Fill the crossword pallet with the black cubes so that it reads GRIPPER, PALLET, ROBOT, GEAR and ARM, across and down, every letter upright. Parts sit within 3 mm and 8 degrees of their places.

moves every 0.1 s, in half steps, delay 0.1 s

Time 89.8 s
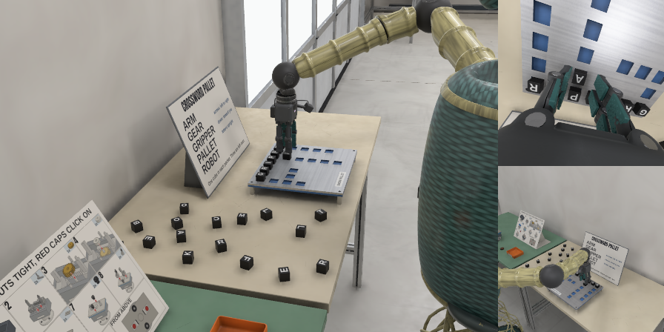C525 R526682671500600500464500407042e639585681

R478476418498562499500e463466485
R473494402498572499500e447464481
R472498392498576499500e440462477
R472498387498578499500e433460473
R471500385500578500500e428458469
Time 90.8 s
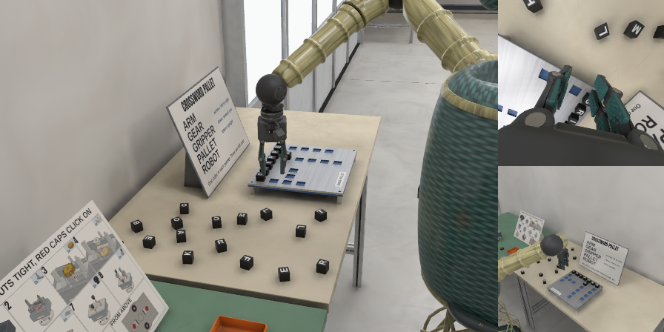C525 R511677617500600501401500514042e608563665

R476544410498576499500e412480444
R481554429498576499500e421490449
R488554450497570501500e437494457
R495544472499552502500e457500470
R498530487500530500500e474504484
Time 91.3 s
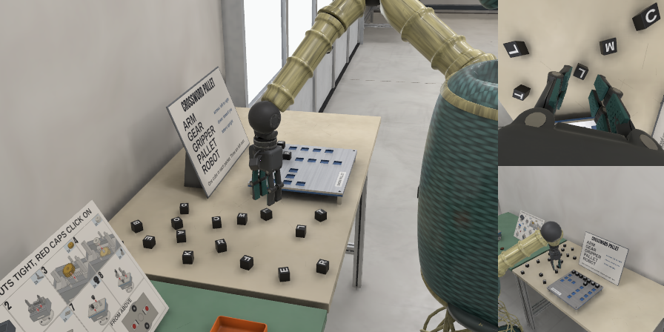C525 R506690597500600500432500573042e586557651

R499518497498514499500
R498510499
R500504500
hold
hold
R498512499502502501500
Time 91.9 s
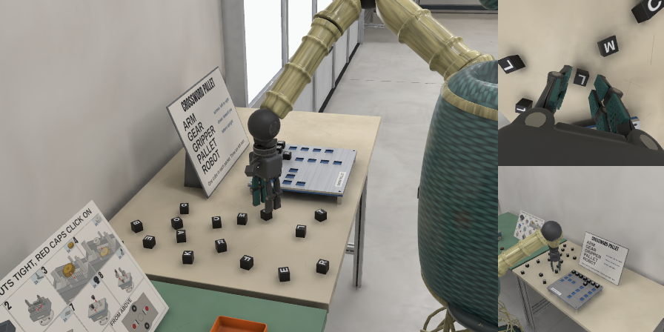C525 R506694596500600500439500580042e582558649

R498522499
R499528497500502500500
R500526500
R500518500
R500508500
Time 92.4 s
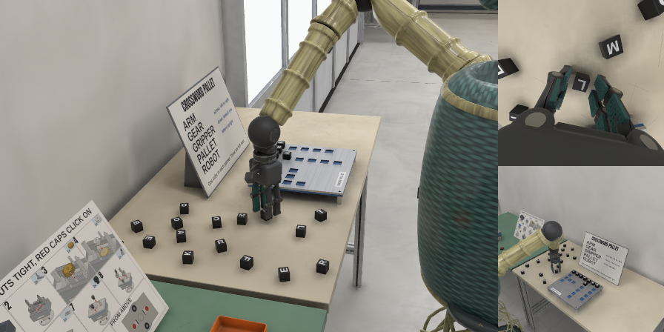C525 R505699596500600500441500580042e578560647

hold
hold
R501500498500500500460
R501500498500500500460
R498500499500500500460
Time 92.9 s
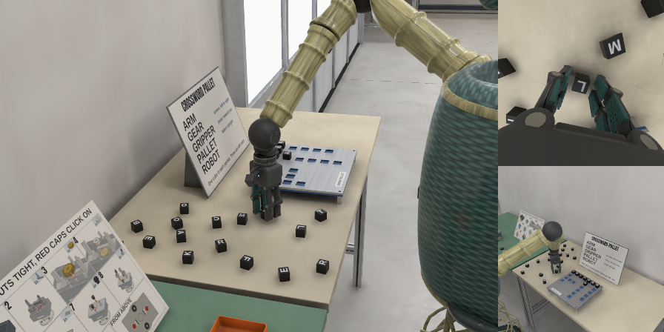C525 R505700596500600500441500580041e578561647

hold
R500498500
R501484498
R502462501e521486507
R504432509500492500500e543474516
